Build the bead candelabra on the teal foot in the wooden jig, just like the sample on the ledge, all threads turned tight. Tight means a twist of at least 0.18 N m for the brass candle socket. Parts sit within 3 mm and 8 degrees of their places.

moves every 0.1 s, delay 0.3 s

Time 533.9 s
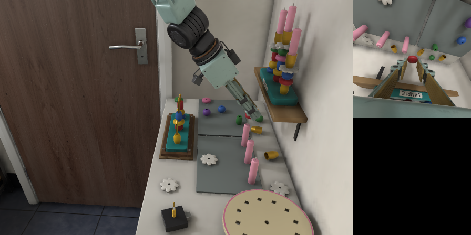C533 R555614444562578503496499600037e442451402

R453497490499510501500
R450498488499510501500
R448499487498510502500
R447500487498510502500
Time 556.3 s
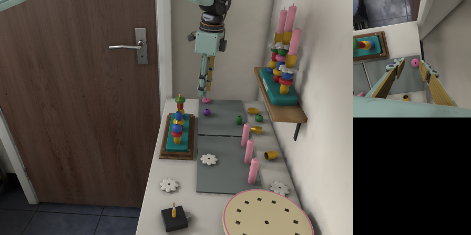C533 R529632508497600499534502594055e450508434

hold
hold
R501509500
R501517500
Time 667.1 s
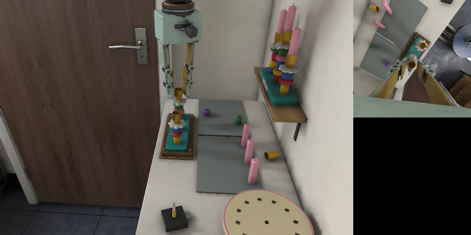C533 R500602451500600500412500452038e431438398

hold
R500500500500483500500
R500500500500466499500
R500500500500459499500
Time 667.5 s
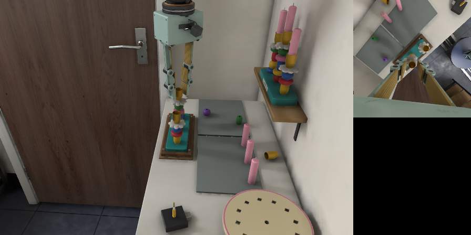C533 R500602451500600500418500443038e431438398

R500500500500459500500
R500500500500459500500
R500500500500459500500
R500500500500460500500
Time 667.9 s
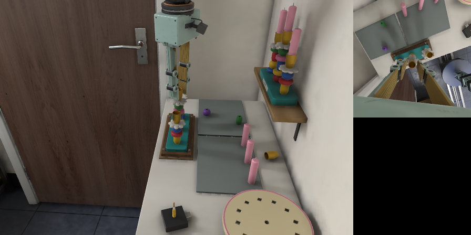C533 R500602451500600500465500406038e431438398

R500500500500462500500
R500500500500470500500
R500500500500480500500
R500500500500488500500
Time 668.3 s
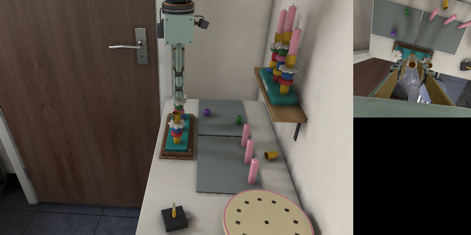C533 R500602451500600500522500403038e431438398

R500500500500494500500
hold
hold
R500500500500500500462
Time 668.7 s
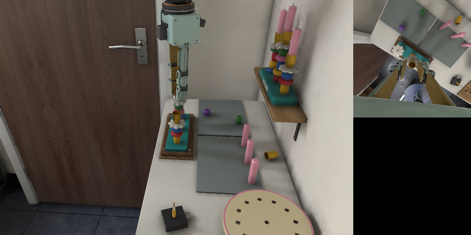C533 R500602451500600500538500407038e431438398

R500500500
hold
hold
hold
hold
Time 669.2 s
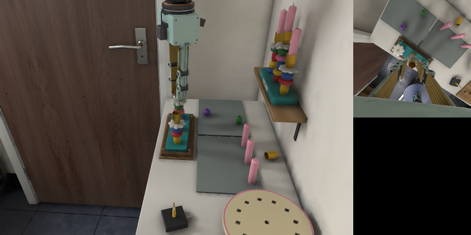C533 R500602451500600500538500408027e431438398

hold
hold
R500500500500517500500
R500500500500534500500
R500500500500541500500
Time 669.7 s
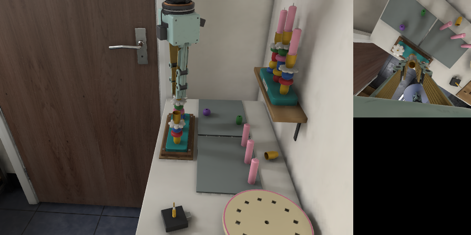C533 R500602451500600500538500408025e431438398

R500500500500541500500
R500500500500541500500
R500500500500540500500
R500500500500540500500
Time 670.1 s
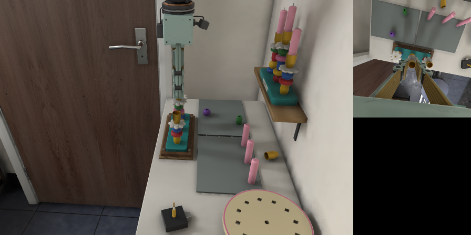C533 R500602451500600500476500403025e431438398

R500500500500541500500
R500500500500541500500
R500500500500540500500
R500500500500540500500
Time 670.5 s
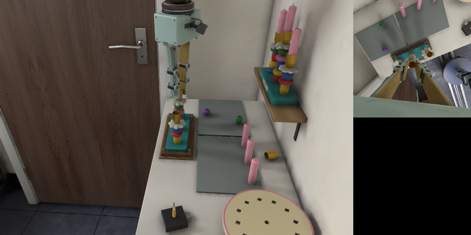C533 R500602451500600500424500435025e431438398

R500500500500541500500
R500500500500541500500
R500500500500540500500
R500500500500540500500
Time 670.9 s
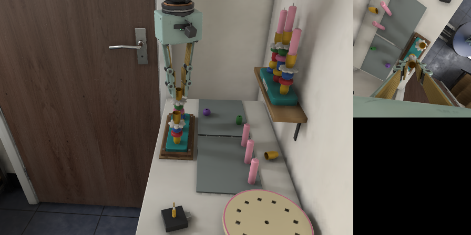C533 R500602451500600500400500490025e431438398

R500500500500541500500
R500500500500541500500
R500500500500540500500
R500500500500540500500
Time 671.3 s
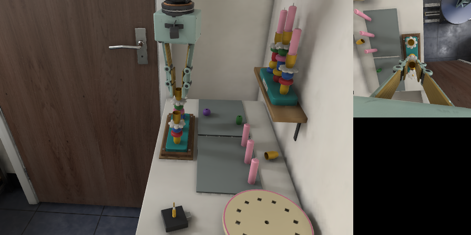C533 R500602451500600500409500542025e431438399

R500500500500541500500
R500500500500541500500
R500500500501540500500
R500500500500540500500
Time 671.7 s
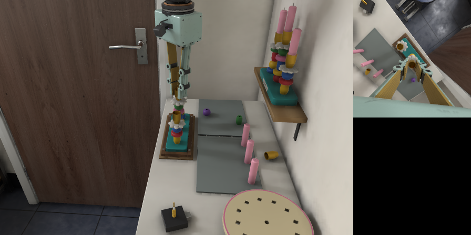C533 R500602451500600500450500587025e431438399

R500500500500541500500
R500500500501541500500
R500500500501540500500
R500500500500540500500
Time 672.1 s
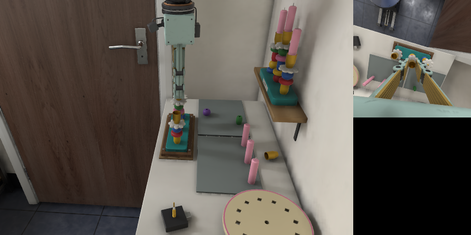C533 R500602451500600500516500599025e431438399

R500500500500541500500
R500500500500541500500
R500500500500541500500
R500500500500540500500
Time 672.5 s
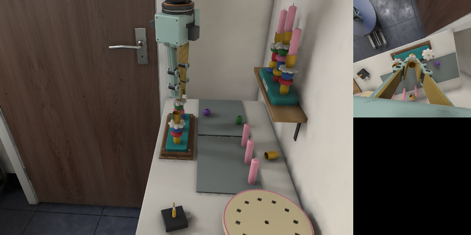C533 R500602451500600500570500571025e431438399

R500500500500540500500
R500500500500541500500
R500500500500541500500
R500500500500540500500
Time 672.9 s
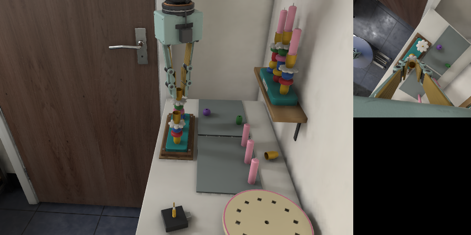C533 R500602451500600500597500526025e431438399

R500500500500540500500
R500500500500541500500
R500500500500536500511
R500500500500521500500
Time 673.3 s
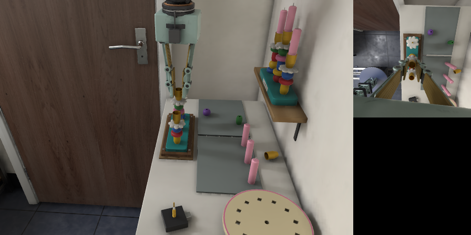C533 R500602451500600500594500466025e431438399

R500500500500508500500
hold
hold
hold
